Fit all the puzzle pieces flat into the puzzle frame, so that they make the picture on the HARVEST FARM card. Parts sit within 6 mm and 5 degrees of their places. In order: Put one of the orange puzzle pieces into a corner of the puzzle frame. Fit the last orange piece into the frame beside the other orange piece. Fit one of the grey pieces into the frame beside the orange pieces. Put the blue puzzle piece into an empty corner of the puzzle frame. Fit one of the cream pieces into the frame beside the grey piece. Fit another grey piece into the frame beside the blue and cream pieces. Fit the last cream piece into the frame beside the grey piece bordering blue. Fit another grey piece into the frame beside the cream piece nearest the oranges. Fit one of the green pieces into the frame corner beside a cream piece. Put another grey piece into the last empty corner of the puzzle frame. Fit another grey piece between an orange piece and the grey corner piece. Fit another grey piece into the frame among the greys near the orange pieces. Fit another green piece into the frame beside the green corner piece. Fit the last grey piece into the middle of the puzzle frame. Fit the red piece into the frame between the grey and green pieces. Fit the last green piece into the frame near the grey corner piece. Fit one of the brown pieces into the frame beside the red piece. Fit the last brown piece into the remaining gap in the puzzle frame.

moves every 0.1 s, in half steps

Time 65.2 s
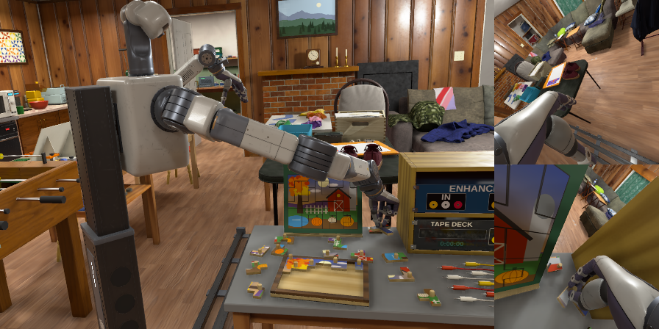C514 R604633561500600500577500564002t516537625i524553626m506555626r490541559l479540553e539555483 L485538682500600500419500442096t515512623i521394624m504394625r487393622l472396602e397535683

R481500471500462500500
R481500471500462500500r499501499
R481500471500462500500
R483500470500462500500
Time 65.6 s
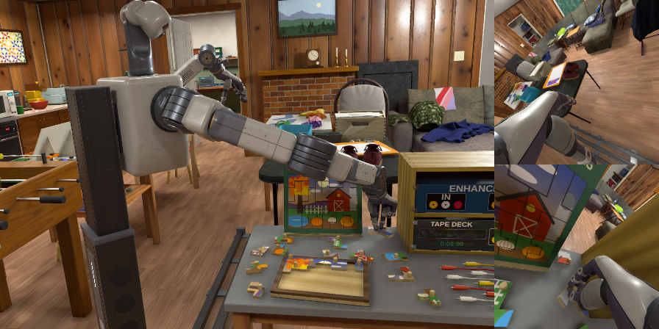C514 R600633555500600500557500582002t516537625i524553626m506555626r490542558l479541552e538554477 L485538682500600500419500442096t515512623i521394624m504394625r487393622l472396602e397535683

R481500471500460500500
R483500473500462500500
R483500473500462503500
R481502471500462503500
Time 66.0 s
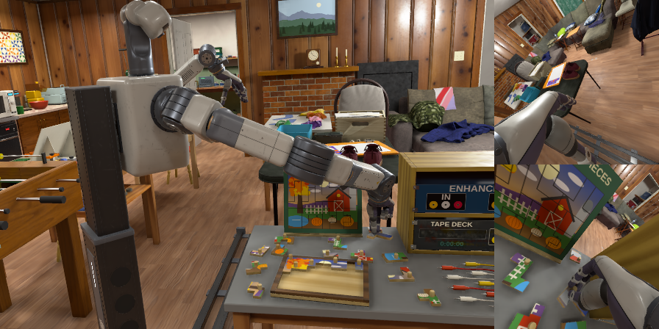C514 R596633549499600499532501595002t516537625i524553626m506555626r490542557l479541552e536555473 L485538682500600500419500442096t515512623i521394624m504394625r487393622l472396602e397535683

R481500471500460500500
R481500471500462500500
R483498470500462500500
R481500471500462500500e502498499
